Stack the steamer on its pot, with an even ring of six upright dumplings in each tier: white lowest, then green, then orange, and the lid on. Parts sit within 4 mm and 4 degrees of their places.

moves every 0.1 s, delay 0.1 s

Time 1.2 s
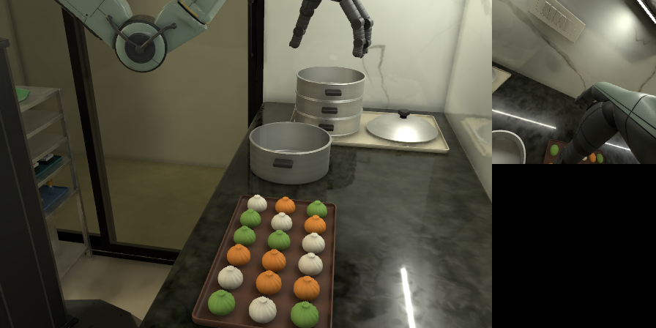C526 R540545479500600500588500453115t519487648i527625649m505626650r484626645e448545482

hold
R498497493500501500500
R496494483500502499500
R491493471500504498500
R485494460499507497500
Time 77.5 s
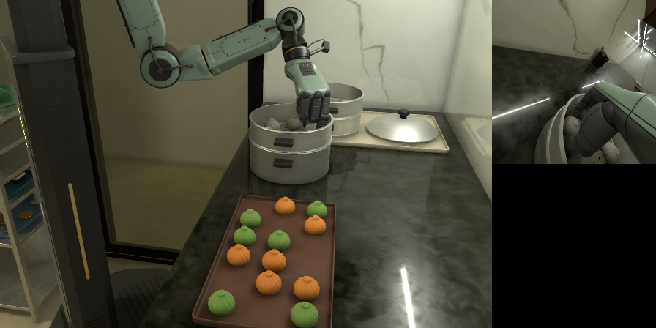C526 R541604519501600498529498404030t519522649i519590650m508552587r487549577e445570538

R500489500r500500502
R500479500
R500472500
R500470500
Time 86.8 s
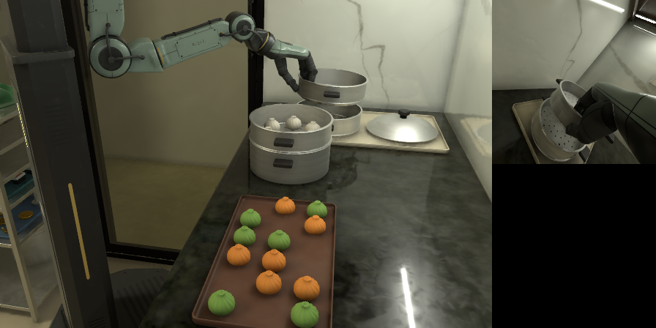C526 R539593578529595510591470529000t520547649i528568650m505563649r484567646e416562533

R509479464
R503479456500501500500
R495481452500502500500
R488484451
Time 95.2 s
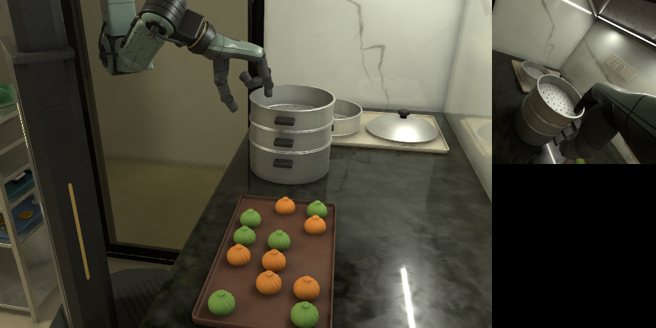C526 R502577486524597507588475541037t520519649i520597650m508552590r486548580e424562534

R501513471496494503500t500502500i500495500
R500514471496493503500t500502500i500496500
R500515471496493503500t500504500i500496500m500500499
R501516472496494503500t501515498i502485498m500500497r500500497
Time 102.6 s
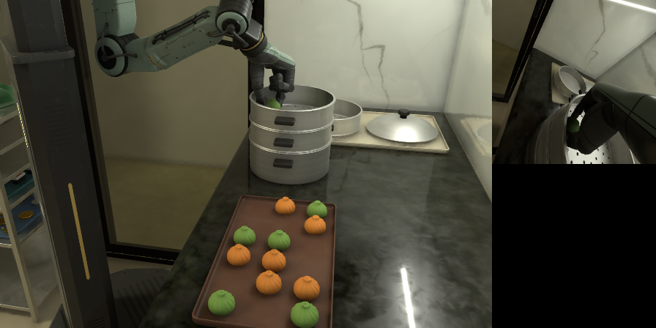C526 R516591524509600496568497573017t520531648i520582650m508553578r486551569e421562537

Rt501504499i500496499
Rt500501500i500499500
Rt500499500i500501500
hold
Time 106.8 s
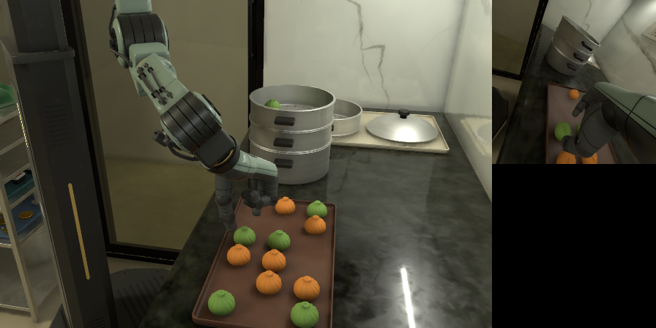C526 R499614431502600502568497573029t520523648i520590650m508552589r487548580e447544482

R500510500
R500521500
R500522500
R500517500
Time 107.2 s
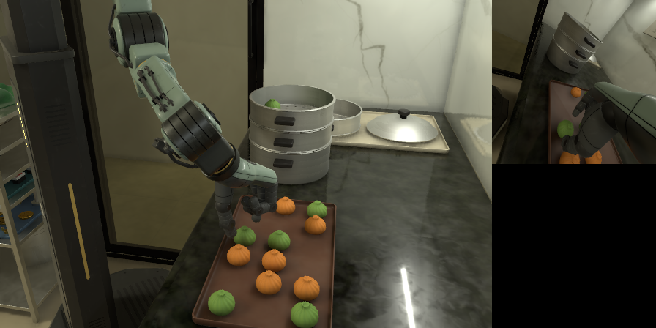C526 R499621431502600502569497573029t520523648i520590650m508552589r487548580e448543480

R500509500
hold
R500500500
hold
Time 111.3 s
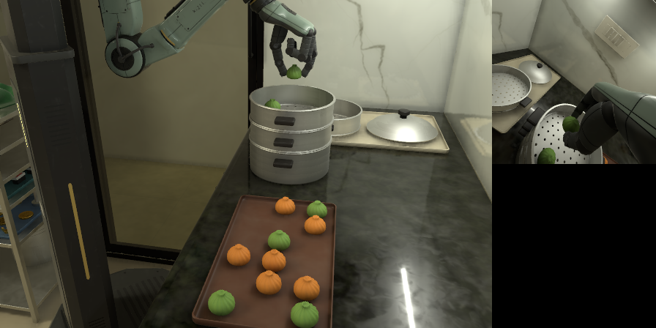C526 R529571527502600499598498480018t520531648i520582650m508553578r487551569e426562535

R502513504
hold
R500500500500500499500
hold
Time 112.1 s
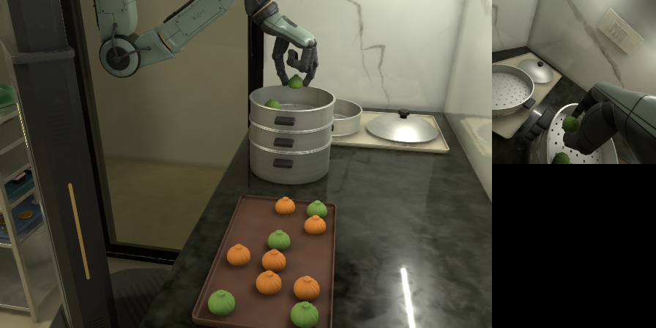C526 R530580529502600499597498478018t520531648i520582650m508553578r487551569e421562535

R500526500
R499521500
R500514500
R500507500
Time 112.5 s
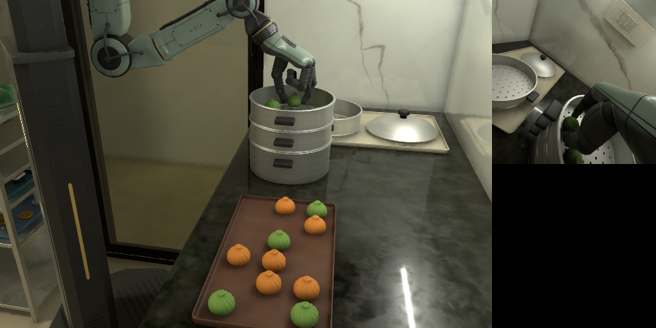C526 R530590529502600499597498477018t520531648i520582650m508553578r487551569e417562536

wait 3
Rt500502500i500498500
Rt500501500i500499500
Rt500499500i500501500
hold
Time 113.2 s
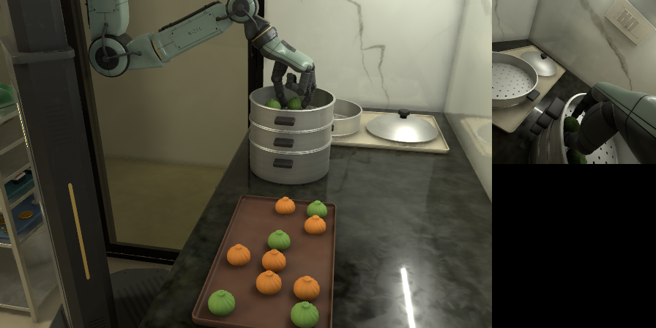C526 R530591529502600499597498477018t519530648i520582650m508553578r487551569e417562536

Rt500499500i500501500
Rt500499500i500501500
Rt501495500i500505500m500500501r500500501
Rt500494500i499506500m500499505r500499505
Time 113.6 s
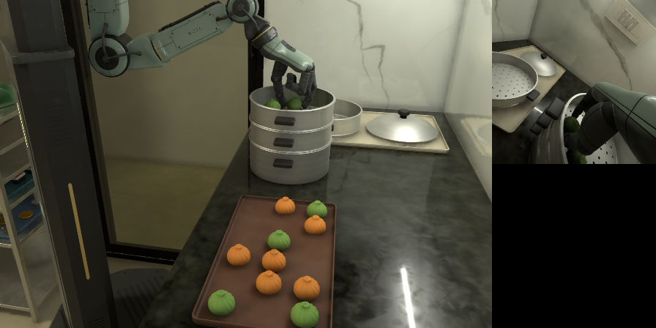C526 R530591529502600499597498477021t519529648i520584650m508553578r487551569e417562536

Ri500505500m500500507r500498507
Ri500502500m500500507r500498508
Rm500500506
Rm500500504r500500503
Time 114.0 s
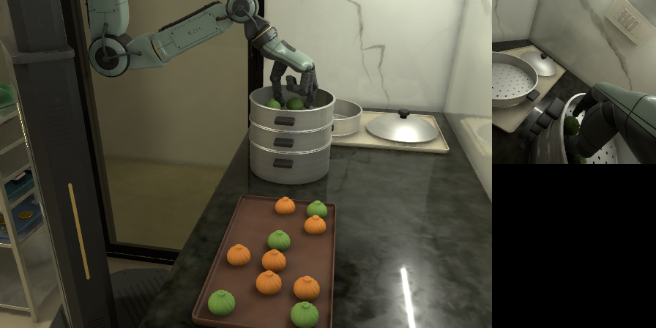C526 R530591529502600499597498477029t519523648i520590650m508553586r487548577e417562536

R500493500m500500503r500500502
R500481500
R499468498
R499457495500502500500
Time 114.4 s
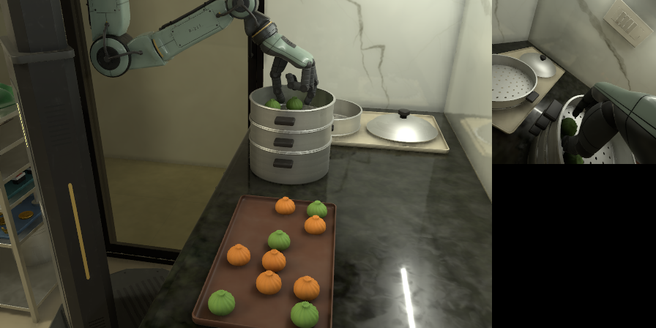C526 R530585528503600499597497478029t519523648i520590650m508553589r487548580e420562535

R496460483501503500500
R490474464501504500500
R486489452501506500500
R485498448501507500500
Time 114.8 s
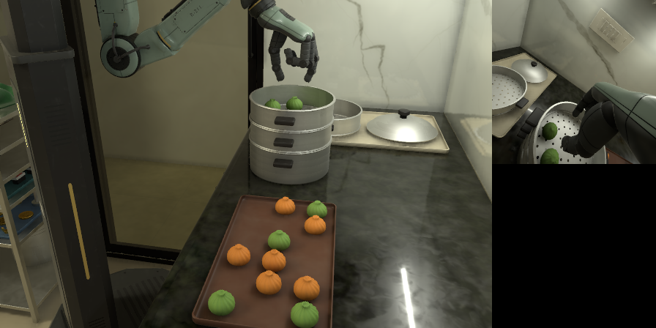C526 R527571517504600500596497472029t519523648i520590650m508553589r487548580e424562535

R485504448501507500500
R485509448501508500500
R485511448500509500500
R485512449500509499500
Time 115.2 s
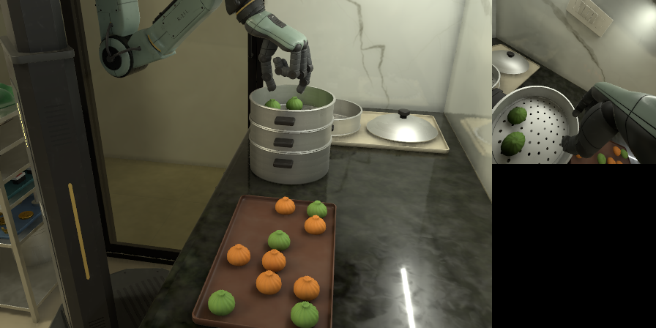C526 R520573494504600503592497461029t519523648i520590650m508553589r487548580e424562535

R485513449500509499500
R485515449500509499500
R486515449501509499500
R486516449501510500500
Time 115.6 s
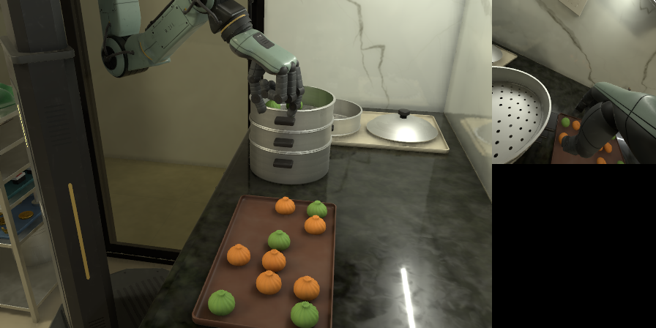C526 R514579472507600504586496450029t519523648i520590650m508553589r487548580e426562532

R486517450500510500500
R486517450500510499500
R486518450500510499500
R486518451500509499500
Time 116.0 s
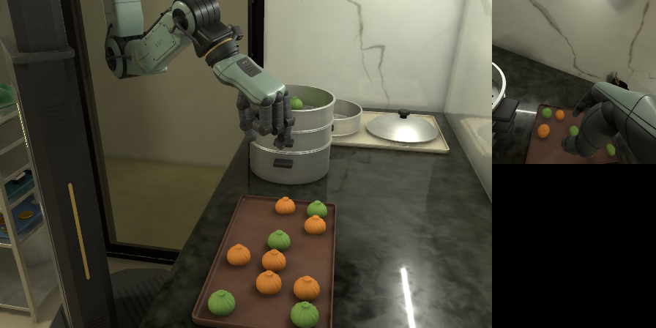C526 R508586449509599505578497437029t519523648i520590650m508553589r487548580e430562526

R486518451500509499500
R486519450500510500500
R486520451500509500500
R486520451500509499500
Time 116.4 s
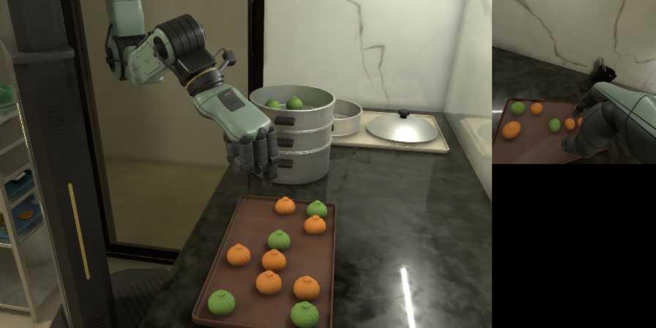C526 R502595427510599506569497427029t519523648i520590650m508553589r487548580e433560515

R486520451500509499500
R487520451500508499500
R487521451500507499500
R487522452500507500500
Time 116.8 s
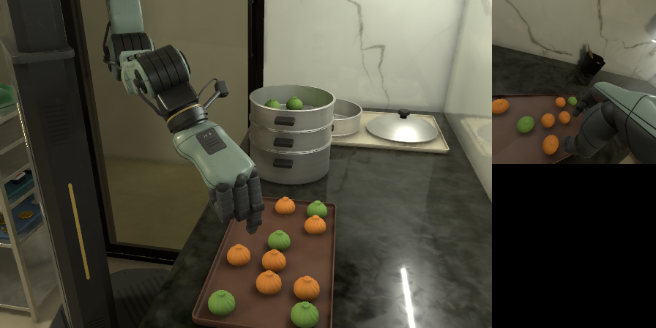C526 R495604405513599507559498420029t519523648i520590650m508553589r487548580e436556501

R488522458499506500500
R490520465499505500500
R494514477
R498506491
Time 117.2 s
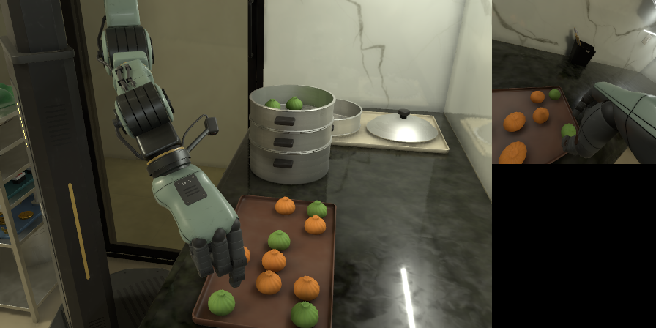C526 R490613388514599507553499415029t519523648i520590650m508553589r487548580e438550488

hold
R501501502499501500500
hold
R500500500
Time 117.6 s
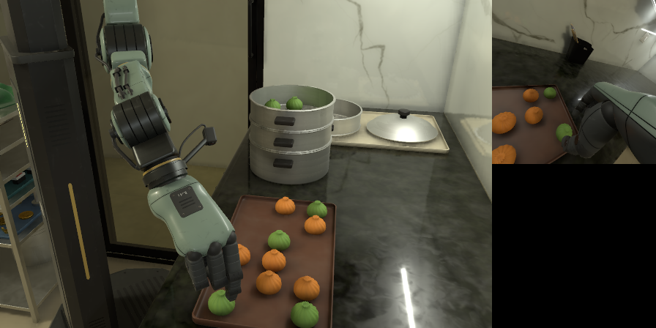C526 R490614387514599506552498415029t519523648i520590650m508553589r487548580e438550489

R500506499
R500518500
R501522500
R501519500
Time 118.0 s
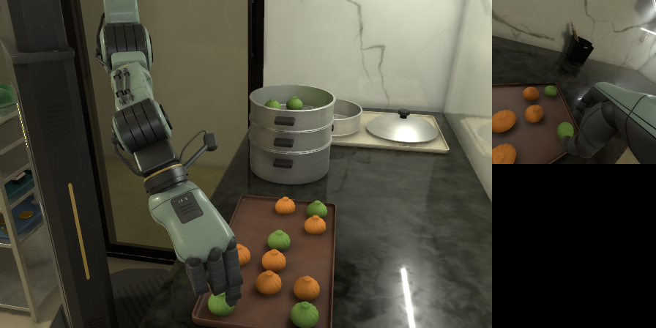C526 R490619387514599506552498415029t519523648i520590650m508553589r487548580e438549488

R500512500
R500505500
hold
hold
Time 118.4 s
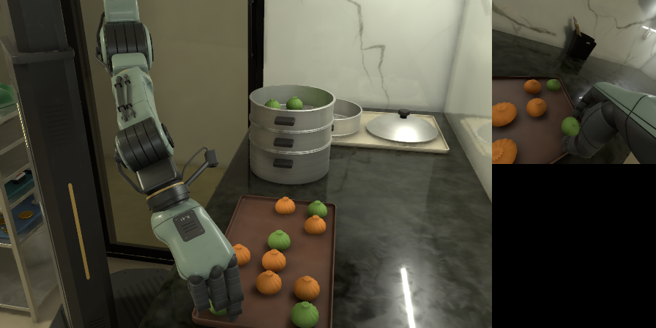C526 R490624387514599506552498415029t519523648i520590650m508553589r487548580e438549487

Rt500501500i500499500
Rt500505500i500495500
Rt500508500i500492500
Rt500510500i501489500
Rt500506500
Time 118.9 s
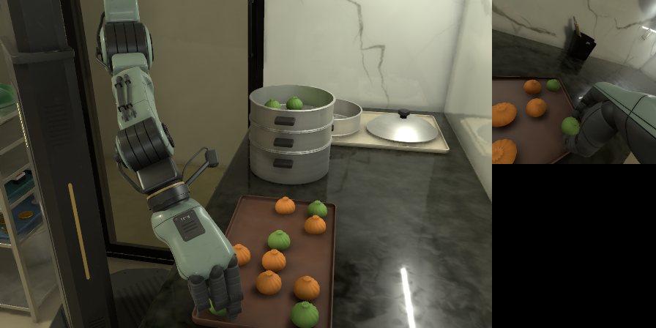C526 R490623387514599506552498415022t519528648i520585650m508553589r487548580e438549487

Rt500501500i500497499m500500499r500500499
R500499500t501504499i501495498m500500496r500500496
R500493500
R500485501t501509499i501492499m500500496r500500496
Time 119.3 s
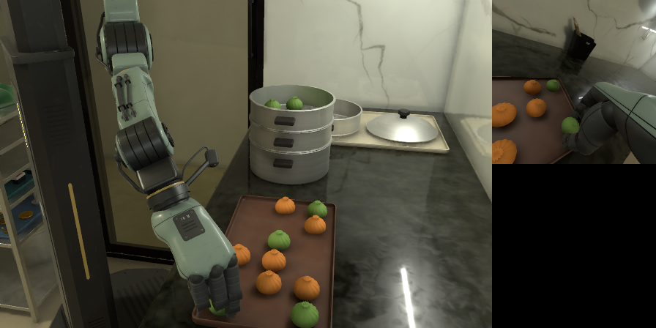C526 R490623387514599506552498415021t519528649i520583650m508553587r487548577e438549487

R501474504m500500496r500500497
R503465509m500500496r500500497
R508465520500501500500m500500496r500501497
R513468532
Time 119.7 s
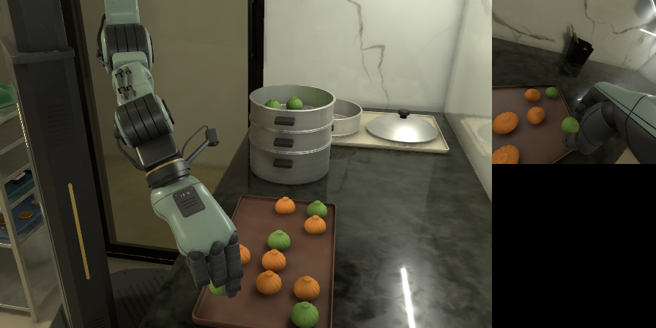C526 R491610389514599505551497414019t520529649i520582650m508553582r487548573e437552494

R515472540501502500500m500500497r500501497
R517475543501502500500
R518478545501502500500
R518480546501502500500m500501499r500501499
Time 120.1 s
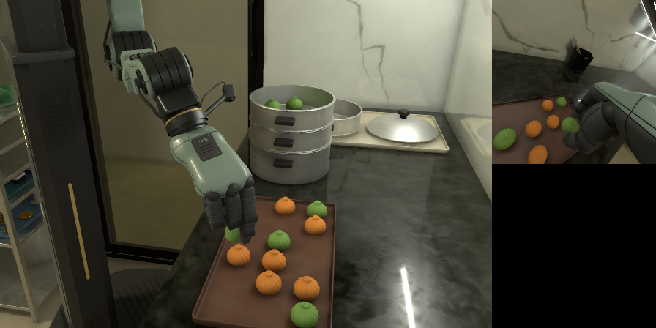C526 R498598407514599504549497413018t520530649i520581650m508553579r487550570e436558508

R518481547501502500500
R518482547501502500500
R518483547501503500500
R519484548501503500500
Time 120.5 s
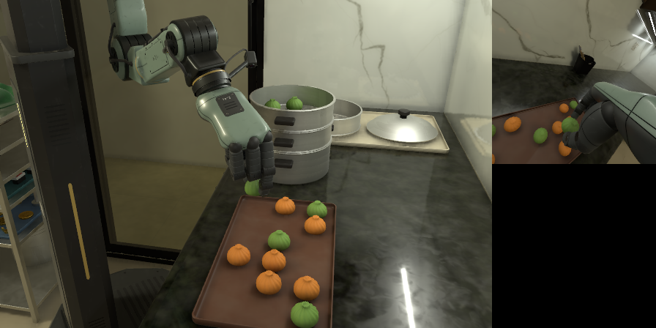C526 R506590428515599504545497411018t520530649i520581650m508554578r487551569e434561520

R519484548501502500500
R519485547501502500500
R519486547501502500500
R519486548501503500500
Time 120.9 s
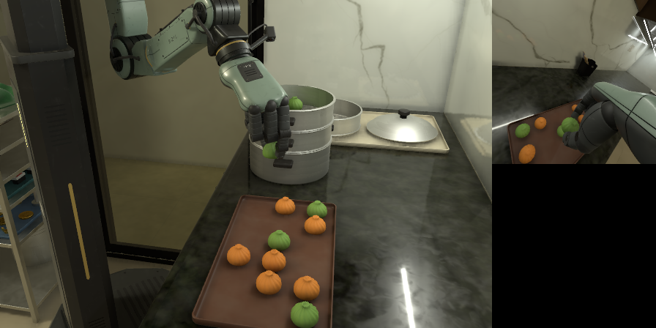C526 R514582449515599503541496409018t520530649i520581650m508554578r487551569e432562528

R519487548501503500500
R519488549501502500500
R520489549502502500500
R520489549502502500500
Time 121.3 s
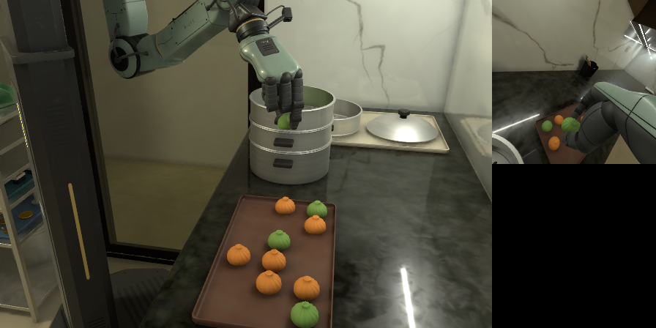C526 R522577470515599502537496407018t520530649i520581650m508554578r487551569e431562531

R520490549501502500500
R519491549501502500500
R519493549501502501500
R520494550501502501500
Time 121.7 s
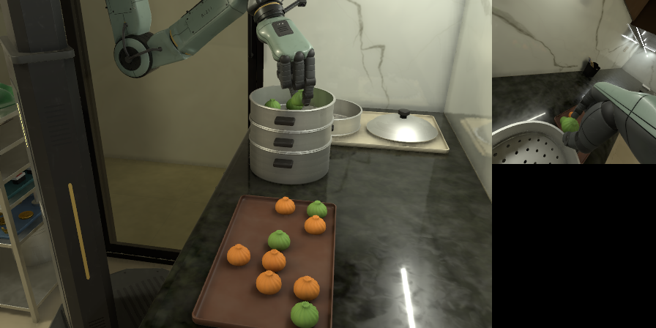C526 R530572492515599502533496406018t520531649i520581650m508554578r487551569e436562533

R521498550501502500500
R520502549
R516509540501501500500
R511515528
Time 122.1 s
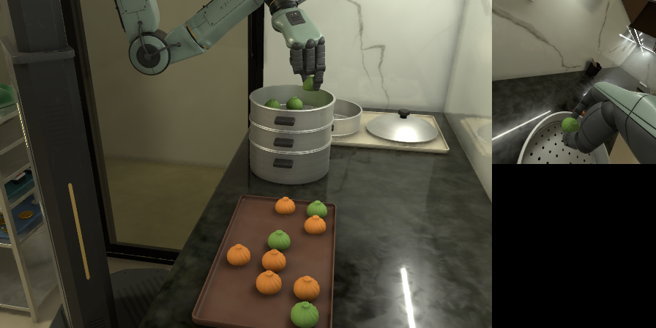C526 R539572513515599501530496405018t520531649i520581650m508554578r487551569e443560537

R505512515
R502504505501500500500
hold
hold
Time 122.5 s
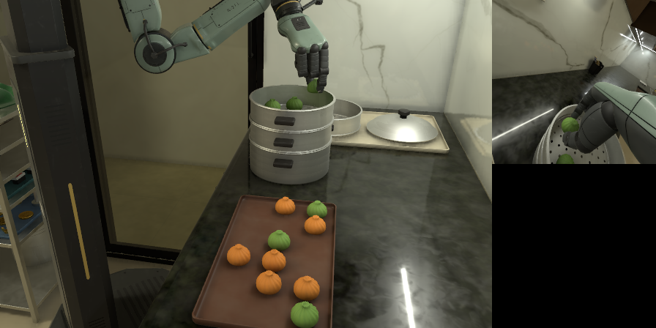C526 R541576519515599501529497404018t520531649i520581650m508554578r487551569e443560537

R500511500
R499521499
R499526499
R499525500501500500500
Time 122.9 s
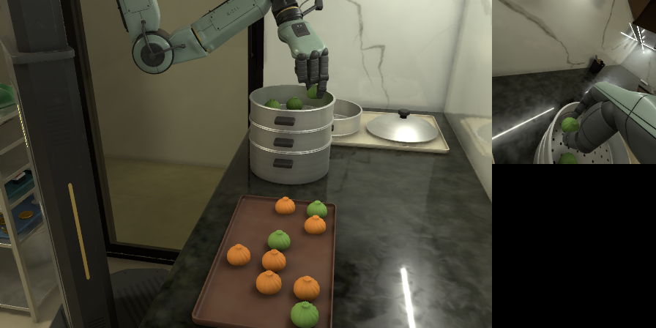C526 R541582518515599502529497404018t520531649i520581650m508554578r487551569e440561537

R500520500
R500514500
R500507500
hold
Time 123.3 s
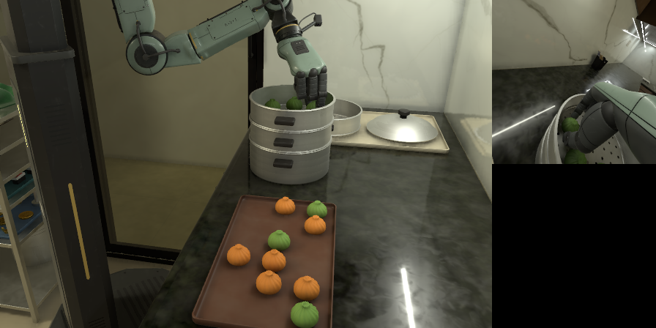C526 R541590518515599502529498404018t520531649i520581650m508554578r487551569e438561537

hold
Rt499503499i500497499
Rt499500500i500500501
Rt500499500i500501500
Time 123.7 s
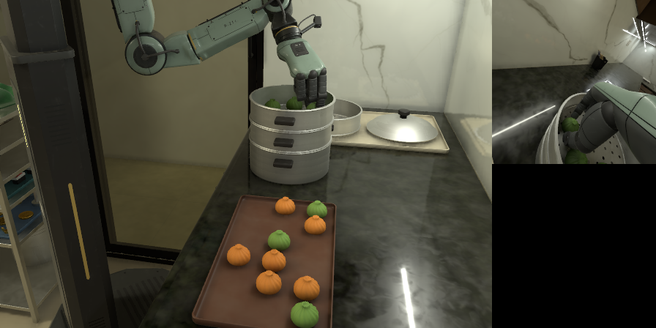C526 R541590518515599503529498404018t520530649i520581650m508554578r487551569e438561537

hold
Rt501499500i500501499
Rt501499500
Rt500495500i499505500m500500501r500500501
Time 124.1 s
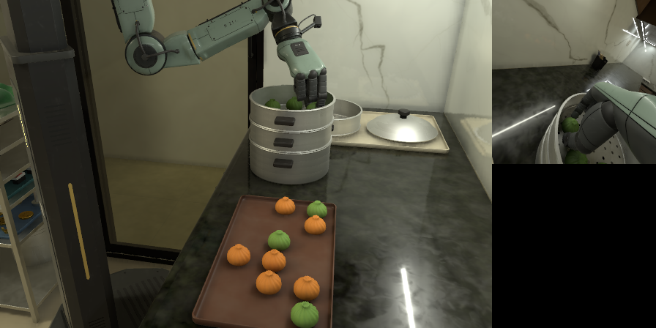C526 R541590518515599503529498404020t520529649i520583650m508554578r487551569e438561537

Rt500492500i500507500m500499506r500499505
Rt500494500i500506500m500499508r500499506
Rt500497500i500503500m499499508r500498507
Rm499500506r500499505
